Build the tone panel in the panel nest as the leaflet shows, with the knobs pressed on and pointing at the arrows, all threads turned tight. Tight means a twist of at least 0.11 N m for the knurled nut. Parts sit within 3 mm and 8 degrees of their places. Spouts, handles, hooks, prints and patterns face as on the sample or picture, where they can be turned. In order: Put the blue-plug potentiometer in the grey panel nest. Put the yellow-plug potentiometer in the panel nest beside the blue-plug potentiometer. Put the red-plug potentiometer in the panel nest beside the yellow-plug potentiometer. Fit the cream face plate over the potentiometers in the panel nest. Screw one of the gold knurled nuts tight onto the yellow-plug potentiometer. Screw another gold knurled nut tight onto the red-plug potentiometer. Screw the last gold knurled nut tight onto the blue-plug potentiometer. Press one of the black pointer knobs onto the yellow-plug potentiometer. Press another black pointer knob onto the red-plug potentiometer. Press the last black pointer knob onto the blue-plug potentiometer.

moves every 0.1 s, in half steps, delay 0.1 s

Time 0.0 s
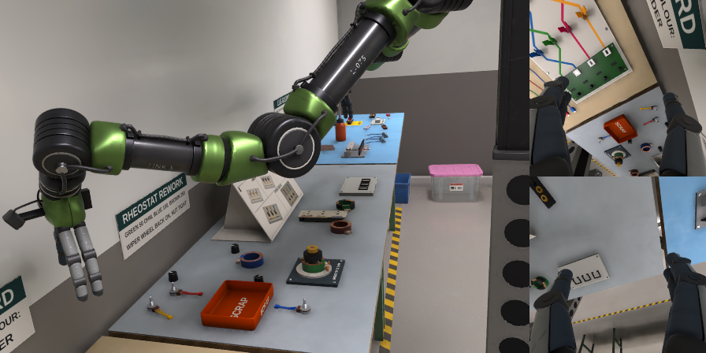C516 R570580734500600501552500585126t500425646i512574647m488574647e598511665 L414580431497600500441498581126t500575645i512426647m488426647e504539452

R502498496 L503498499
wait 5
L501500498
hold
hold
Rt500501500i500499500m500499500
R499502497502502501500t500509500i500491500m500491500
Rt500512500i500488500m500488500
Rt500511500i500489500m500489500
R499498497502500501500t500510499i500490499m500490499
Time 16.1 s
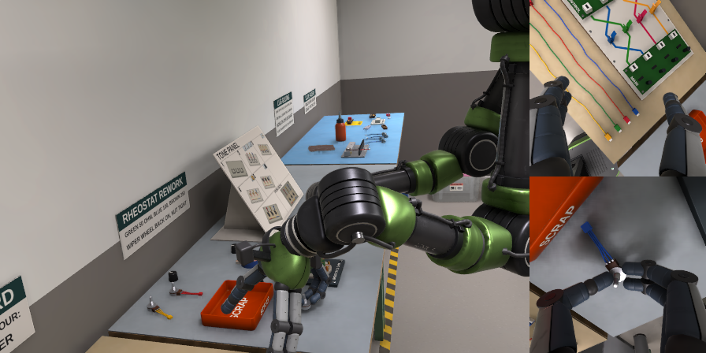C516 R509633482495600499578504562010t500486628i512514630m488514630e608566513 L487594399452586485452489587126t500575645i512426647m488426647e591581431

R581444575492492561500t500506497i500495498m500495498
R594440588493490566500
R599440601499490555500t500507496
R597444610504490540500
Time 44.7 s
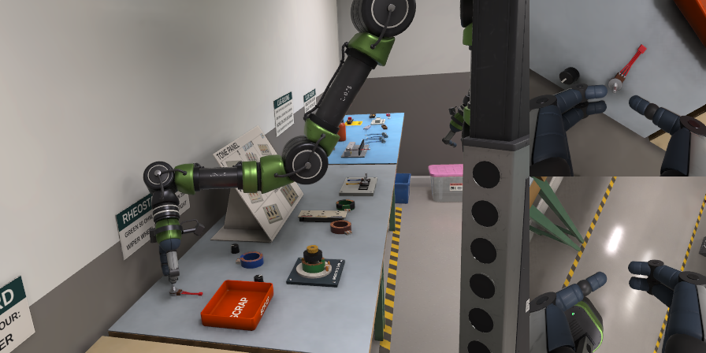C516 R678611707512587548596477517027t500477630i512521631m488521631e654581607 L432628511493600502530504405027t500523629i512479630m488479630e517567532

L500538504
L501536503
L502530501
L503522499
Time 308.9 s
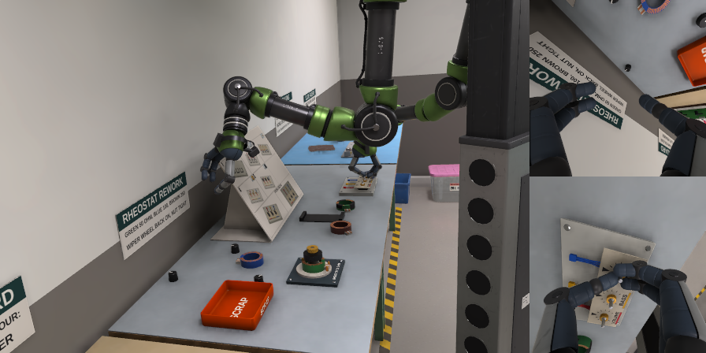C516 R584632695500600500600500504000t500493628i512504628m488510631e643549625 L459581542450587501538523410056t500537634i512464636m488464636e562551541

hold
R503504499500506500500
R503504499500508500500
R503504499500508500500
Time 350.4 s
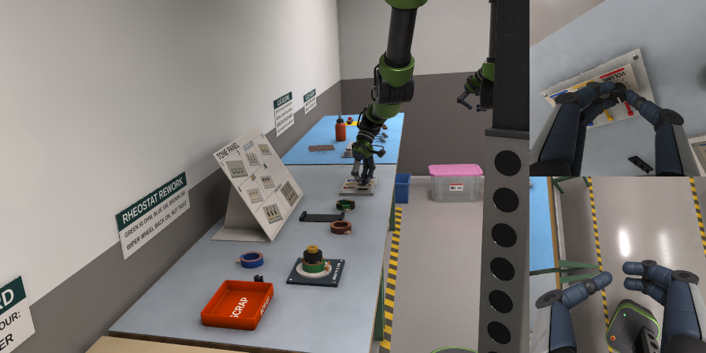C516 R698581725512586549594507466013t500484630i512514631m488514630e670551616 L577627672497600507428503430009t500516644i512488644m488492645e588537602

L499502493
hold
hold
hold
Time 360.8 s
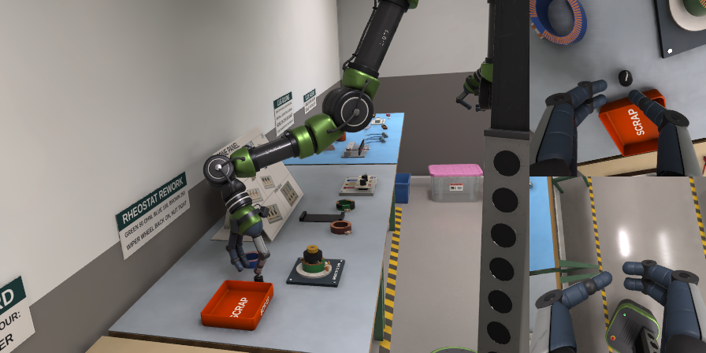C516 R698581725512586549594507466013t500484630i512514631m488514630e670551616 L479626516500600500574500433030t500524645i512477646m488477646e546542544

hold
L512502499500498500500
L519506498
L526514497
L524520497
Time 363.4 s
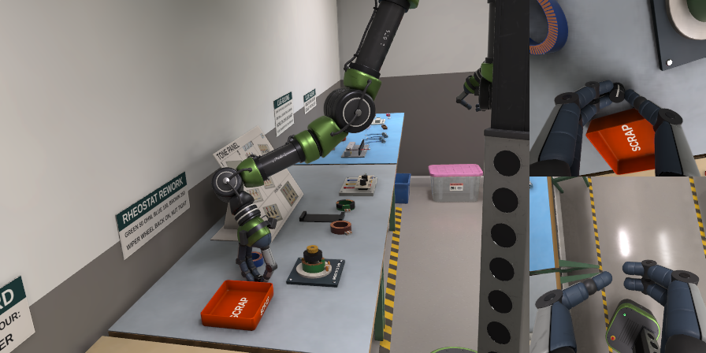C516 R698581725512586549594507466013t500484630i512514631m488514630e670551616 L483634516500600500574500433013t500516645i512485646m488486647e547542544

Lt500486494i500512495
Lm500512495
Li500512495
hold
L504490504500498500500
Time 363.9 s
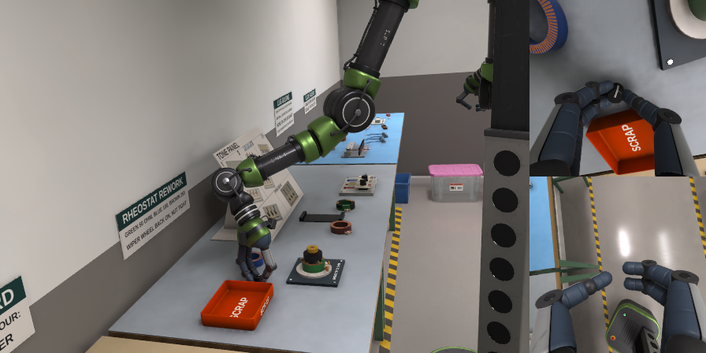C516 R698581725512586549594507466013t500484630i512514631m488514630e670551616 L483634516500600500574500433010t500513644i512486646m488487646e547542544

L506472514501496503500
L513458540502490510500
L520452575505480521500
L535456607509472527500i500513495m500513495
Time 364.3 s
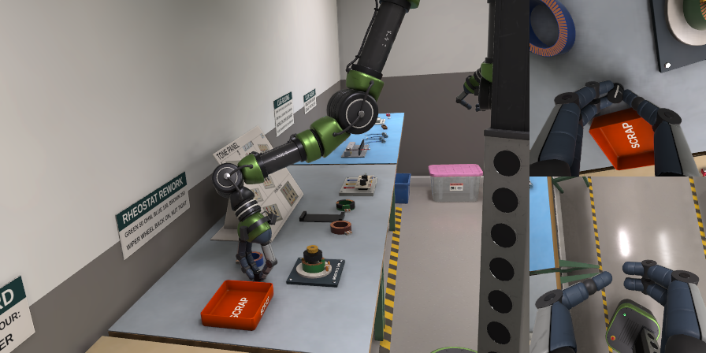C516 R698581725512586549594506466013t500484630i512514631m488514630e670551616 L484630518498600500576501435010t500513644i512486646m488487646e550544546

L543460627511466530500t500484493i500515494m500515494
L552466636514464530500t500482492i500517493m500517493
L557472636517462529500t500481491i500518492m500517492
L562478634521462524500
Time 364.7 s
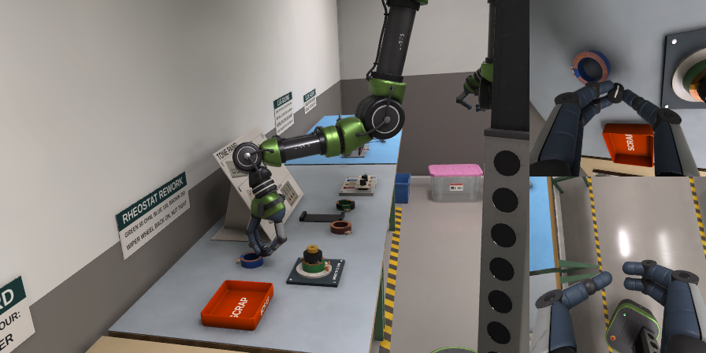C516 R698581725512586549594507466013t500484630i512514631m488514630e670551616 L490623541479598503586520453009t500513644i512486646m488487646e574550553

L567482633526462520500
L573486631527462514500
L579488627529460508500
L583490625530460502500
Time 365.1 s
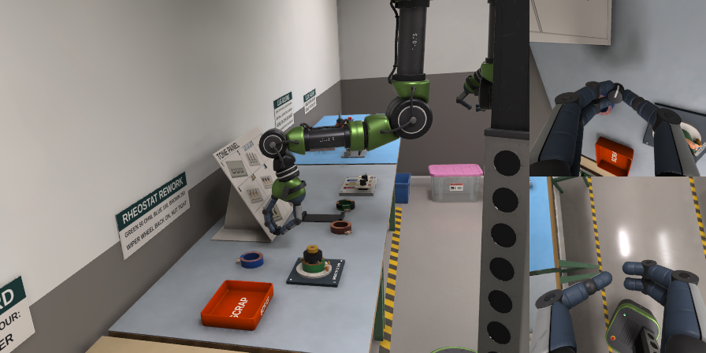C516 R698581725512586549594507466013t500484630i512514631m488514630e670551616 L499620561467594509590534473009t500513644i512486646m488487646e587551553

L585490624533460497500
L584490623533462492500
L584492623536462487500
L584494623535462484500
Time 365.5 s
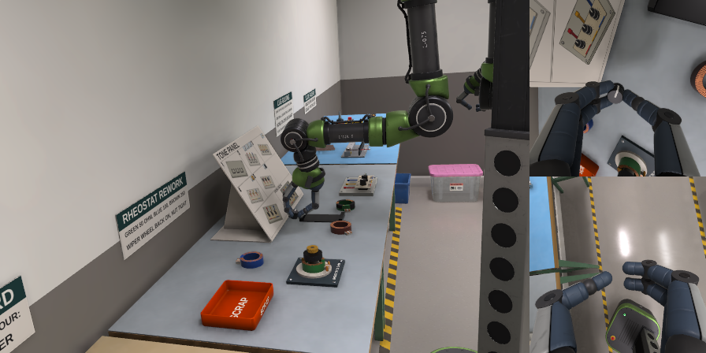C516 R698581725512586549594507466013t500484630i512514631m488514630e670551616 L513618583464592516593536501009t500513644i512486646m488487646e599550549

L583494625535462480500
L583494625532462476500
L580492626531462475500
L580494626527462473500
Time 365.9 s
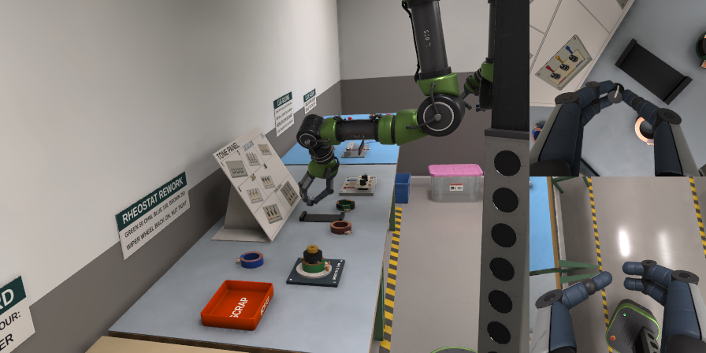C516 R698581725512586549594507466013t500484630i512514631m488514630e670551616 L529617608469591527593522531009t500513644i512486646m488487646e602549543

L580494626523460471500
L582494626520460470500
L582494626515460470500
L581496628511460470500
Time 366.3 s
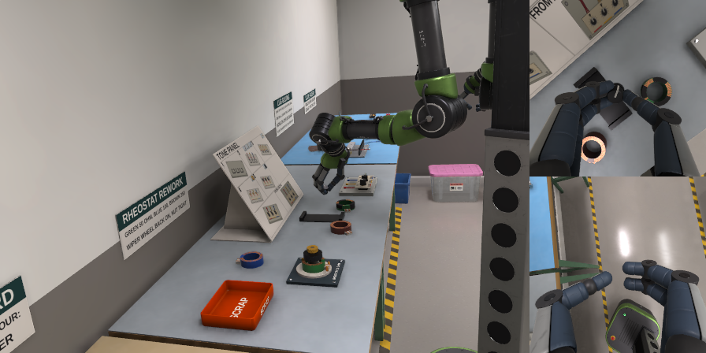C516 R698581725512586549594507466013t500484630i512514631m488514630e670551616 L540616627476592532586505551009t500513644i512486646m488487646e599549540

L581496628505458471500
L583496629501458471500
L583496629496458473500
L584496630488458474500
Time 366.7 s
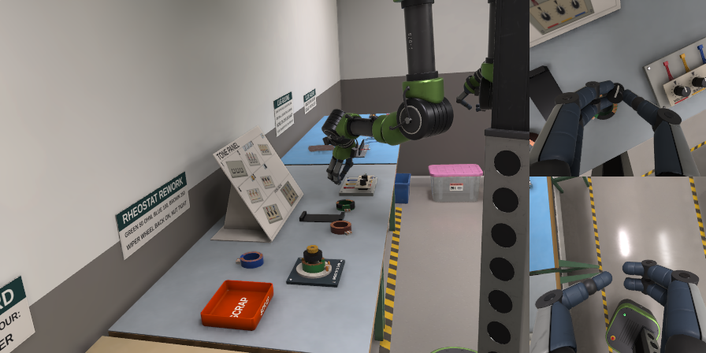C516 R698581725512586549594507466013t500484630i512514631m488514630e670551616 L556615651484594529568489572009t500513644i512486646m488487646e589551547

L584496630483456476500
L584498632480456478500t500482492m500517492
L583500629476456481500
L579506623472456484500
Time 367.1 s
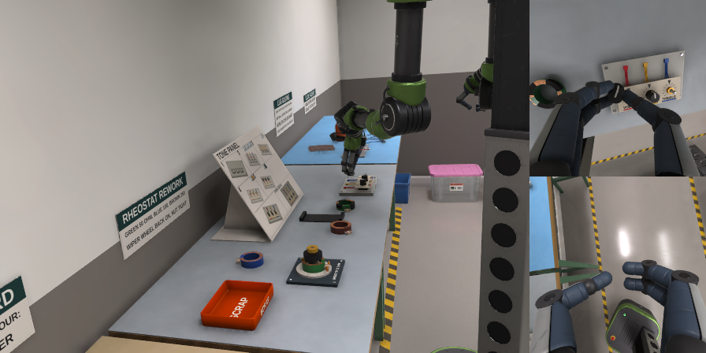C516 R698581725512586549594507466013t500484630i512514631m488514630e670551616 L568615670491598518549489586009t500513644i512486646m488487646e584551562

L573512613473458486500
L560516593476464490500
L544516569481474493500
L528512541488484496500
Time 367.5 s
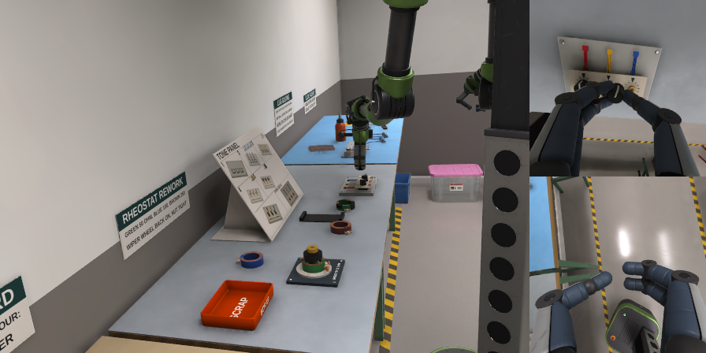C516 R698581725512587549594507466013t500484630i512514631m488514630e670551616 L580617691497600500526501597009t500513644i512486646m488488646e584544589

L513506518
L505502503t500484494i500516493m500516494
Lt500489496i500513494m500512495
hold
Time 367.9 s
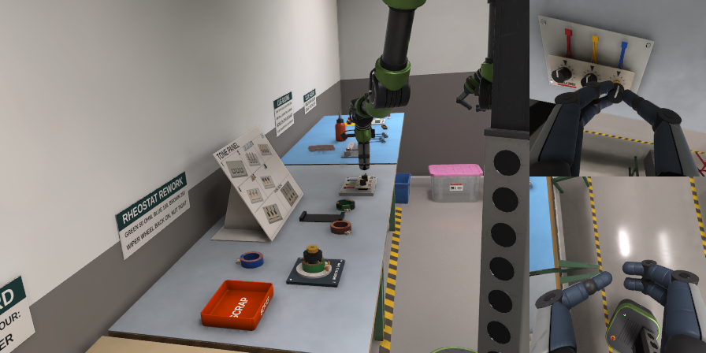C516 R698581725512587549594507466013t500484630i512514631m488514630e670551616 L584619696499600494519506598009t500514644i512486646m488488646e584539598

Lt500487495
Li500512495
hold
L497498496500498500500
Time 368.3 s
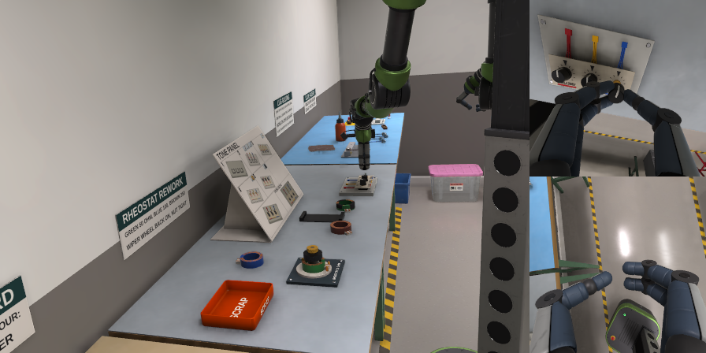C516 R698581725512587549594507466013t500484630i512514631m488514630e670551616 L584619696499600495519506598010t500514645i512487646m488488646e584539598

hold
hold
hold
hold
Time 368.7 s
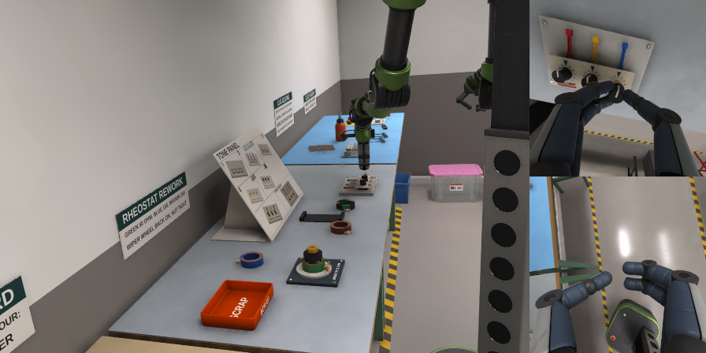C516 R698581725512587549594507466013t500484630i512514631m488514630e670551616 L584619696499600494518506598010t500514645i512487646m488488646e584539598

L504506496501490498500
L508514493501482498500
L506524492501482498500
L504526493
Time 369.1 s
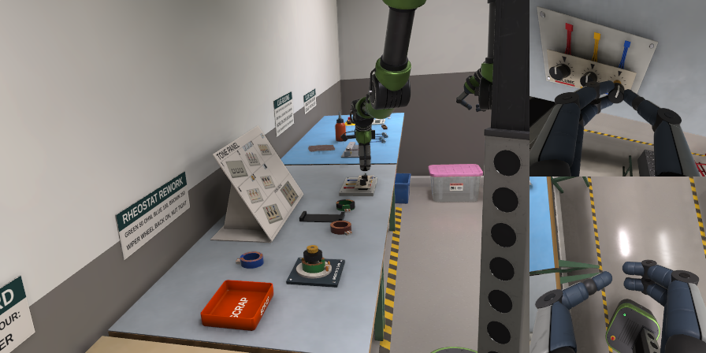C516 R698581725512587549594507466013t500484630i512514631m488514630e670551616 L585621696500600495512505599010t500514645i512487646m488488646e585540598

L500526496
L501522498
hold
hold
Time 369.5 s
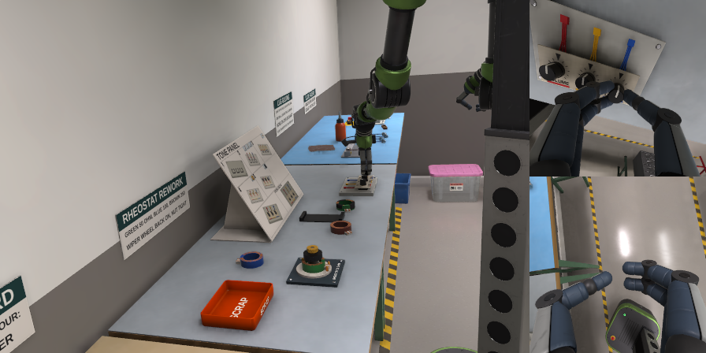C516 R698581725512587549594507466013t500484630i512514631m488514630e670551616 L585625695500600495509505599010t500514645i512487646m488488646e585539599

L500500496
hold
hold
hold
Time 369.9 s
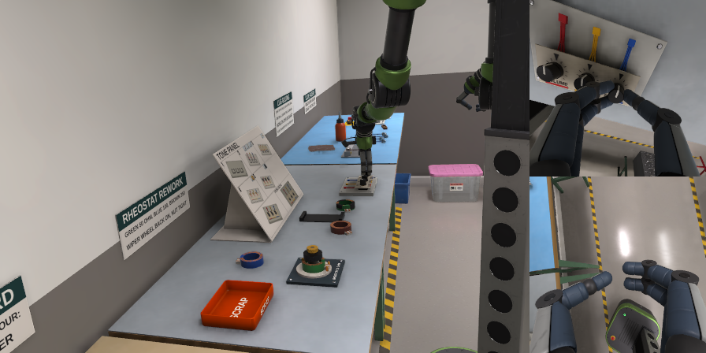C516 R698581725512587549594507466013t500484630i512514631m488514630e670551616 L585626695500600495510505599010t500514645i512487646m488488646e585539599

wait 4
L500506496
L500516496
L501526494
L500530491
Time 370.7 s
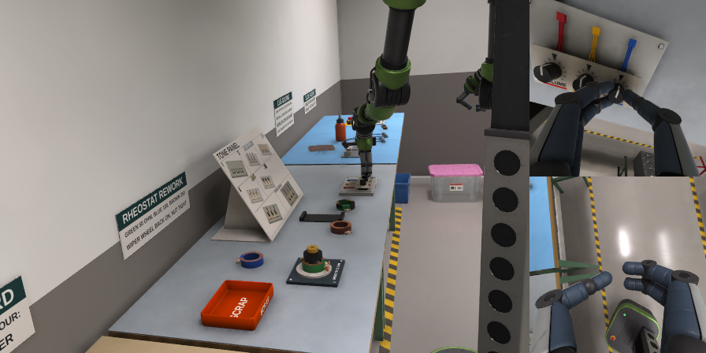C516 R698581725512586549594507466013t500484630i512514631m488514630e670551616 L585627695500600495510505599010t500514645i512487645m488488646e585538600

L499536488t500485494i500514494m500513494
L498540486t500481491i500514495m500515494
L498540486t500479490i500516495m500516494
L498536486
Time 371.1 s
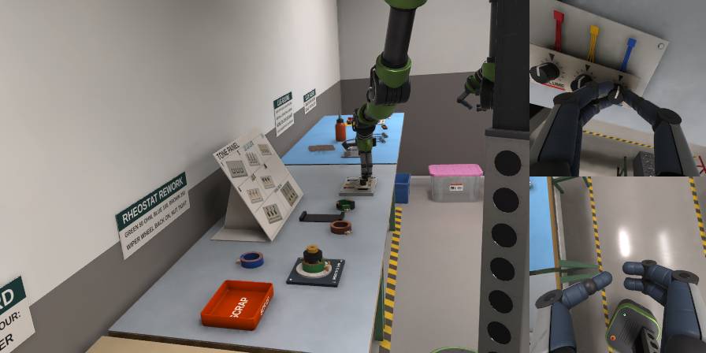C516 R698581724512586549594507466013t500484630i512514631m488514630e670551616 L585628695500600496509504599010t500514644i512486645m488487645e585537601

L498522490
L499506493
L498504495
hold
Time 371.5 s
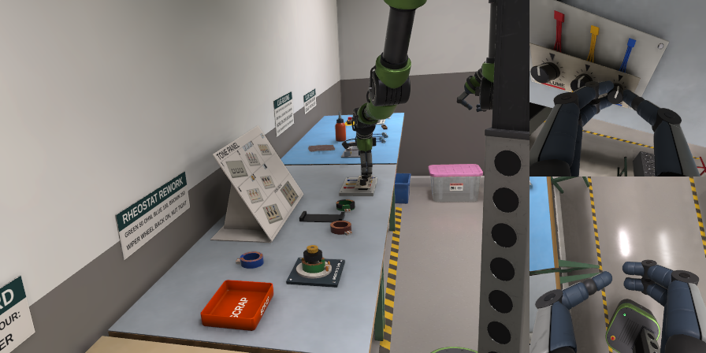C516 R698582725512586549594507466013t500484630i512514631m488514630e670551616 L585627695500600495509505599009t500513644i512486645m488487645e585538601

hold
hold
L499504493t500485493i500513495m500513495
L499502493t500495498i500504499m500504499
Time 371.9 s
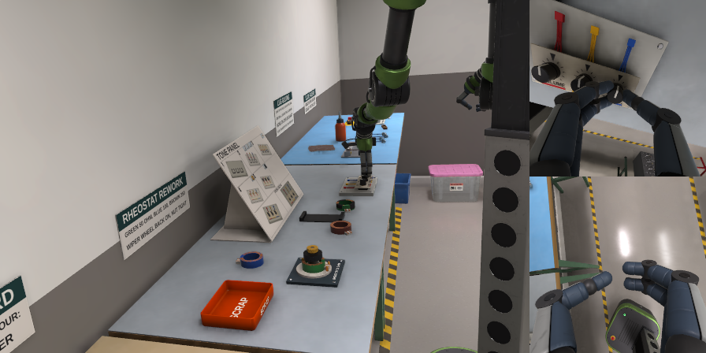C516 R698581725512587549594507466013t500484630i512514631m488514630e670551616 L585627695500600494509505599009t500513644i512486646m488487646e585538601

Lt500501500i500499500m500499500
Lt500502500i500497500m500497500
L500502496t500502500i500496500m500496500
Lt500503500i500495500m500495500
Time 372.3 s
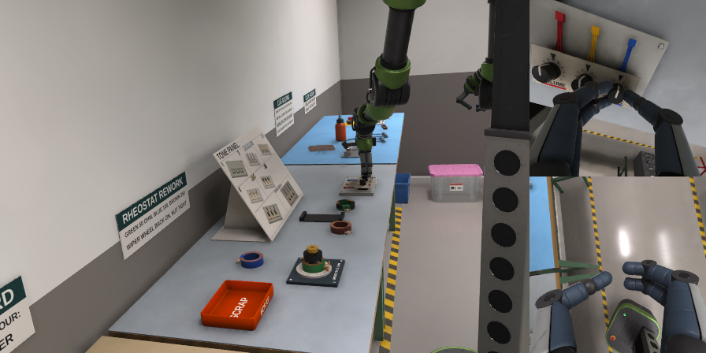C516 R698581725512587549594507466013t500484630i512514631m488514630e670551616 L585627695500600495509505599014t500516644i512484646m488486646e585538600

Lm500495500
Lt500502499i500495500m500497500
Lt500501500i500495501
Li500494501
L500494496
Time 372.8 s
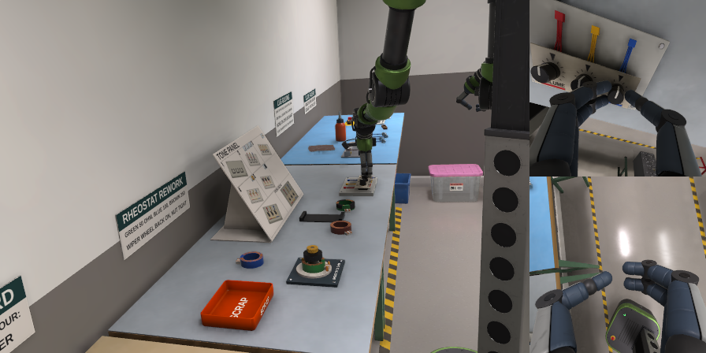C516 R698581725512587549594507466013t500484630i512514631m488514630e670551616 L585628695500600495510505599020t500519644i512483645m488481646e585538600

L498486495i500494502
L498474495i500494502
L499464497i500497501
L499470497t500501501i500501500m500499501
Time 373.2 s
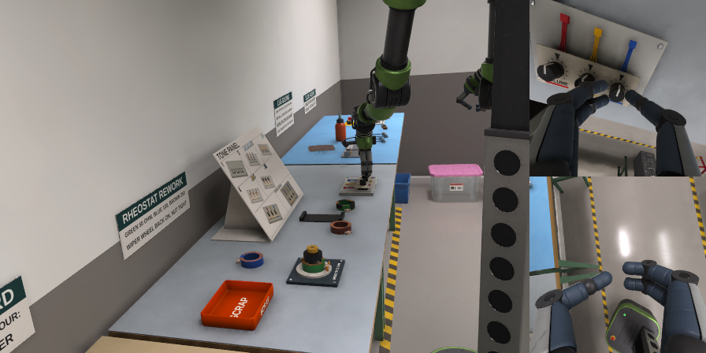C516 R698581725512587549594507466013t500484630i512514631m488514630e670551616 L585624695500600495509505599023t500519644i512477647m488481646e585539598

Lt500502501m500498501
Lt500503501
hold
Lm500499500
L501494498t500505500i500497500m500496500
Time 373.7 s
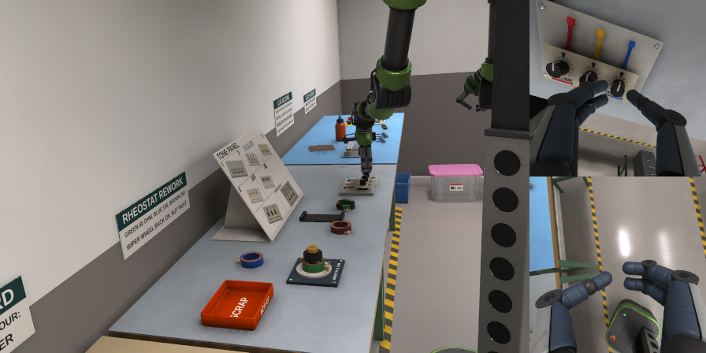C516 R698581725512587549594507466013t500484630i512514631m488514630e670551616 L585622695500600495510505599026t500522645i512478647m488479647e585540598

L500474496507506499500t500507500i500494500m500493500
L500450491513514500500i500494500
L498422481529528501500
L500402473541540503500
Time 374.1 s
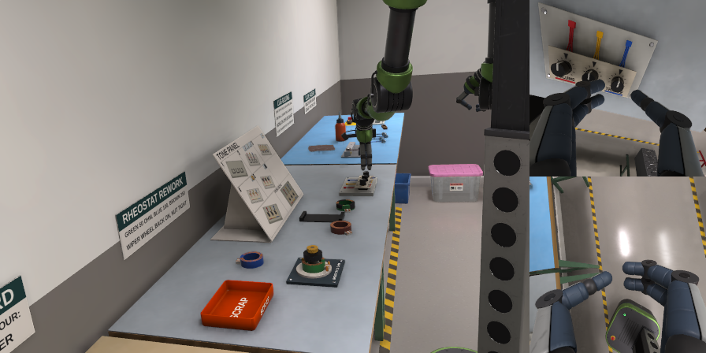C516 R698581725512587549594507466013t500484630i512514631m488514630e670551616 L585617695500600499514501599038t500528645i512473647m488473647e585541594

L500394469548546506500t500501500
L499398470547546508500
L500420478537536507500
L499444484526526506500
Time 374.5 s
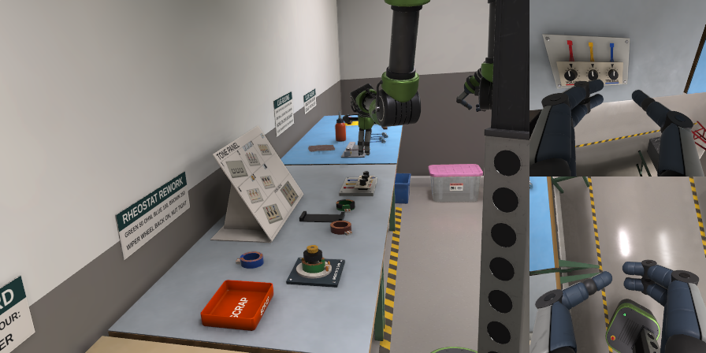C516 R698581725512586549594507466013t500484630i512514631m488514630e670551616 L585600691500597526539477589040t500529645i512472647m488472647e585548576

L500468491515514505500
hold
hold
hold
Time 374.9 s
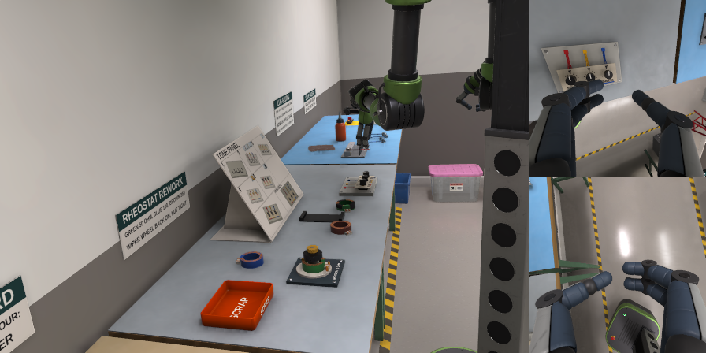C516 R698581725512587549594507466013t500484630i512514631m488514630e670551616 L585595690499594534547470583040t500529645i512472647m488472647e585549570

hold
hold
hold
hold
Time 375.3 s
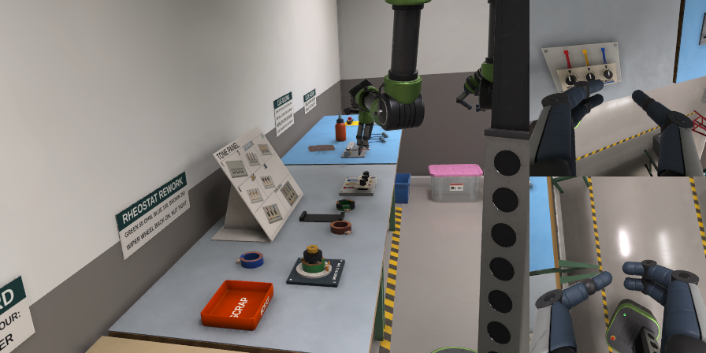C516 R698581725512587549594507466013t500484630i512514631m488514630e670551616 L585595690499594534547470583040t500529645i512472647m488472647e585549570

hold
hold
hold
hold
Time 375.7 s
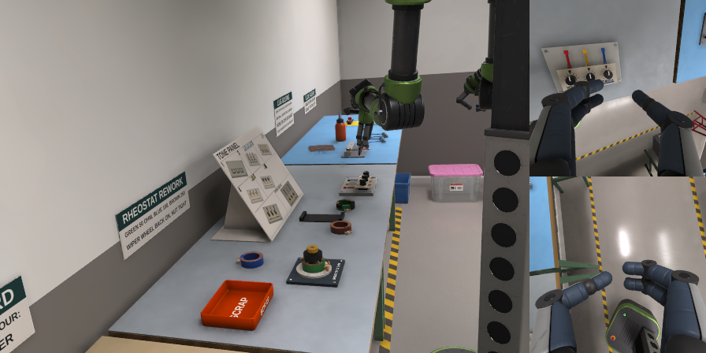C516 R698581725512587549594507466013t500484630i512514631m488514630e670551616 L585595690499594534547470583040t500529645i512472647m488472647e585549570

done
